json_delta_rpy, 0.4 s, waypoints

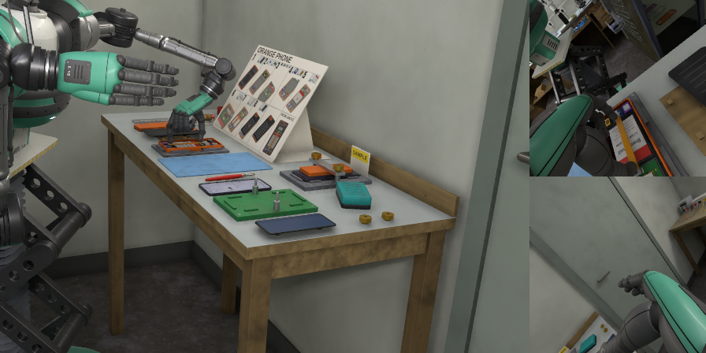R 393 -346 1167, 54 82 -20, 84 -54 9, 96, tips 15 -12 123, 21 106 124, 4 106 125, -13 107 122, -28 104 102. L 333 420 857, 0 -1 -100, 87 50 -1, 47, tips 15 -4 124, 15 -89 124, 7 -43 74, -10 -40 66, -21 -39 59. Camera 645 -1410 1354, -4 95 -31, 100 7 7

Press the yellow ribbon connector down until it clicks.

{"right": {"position": {"x": 0.2, "y": -0.1, "z": -0.1}, "rotation": {"roll": 0.0, "pitch": 0.0, "yaw": 0.1}}, "left": {"position": {"x": -0.3, "y": 0.2, "z": -10.1}, "rotation": {"roll": 0.1, "pitch": 0.1, "yaw": 0.2}, "thumb": {"thumb_x": 0.0, "thumb_y": 0.1, "thumb_z": 0.0}, "index": {"index_x": -0.1, "index_y": -0.4, "index_z": 0.3}, "middle": {"middle_x": 0.0, "middle_y": 0.0, "middle_z": 0.1}, "ring": {"ring_x": 0.0, "ring_y": 0.0, "ring_z": -0.3}, "little": {"little_x": 0.2, "little_y": -0.1, "little_z": -0.7}}}
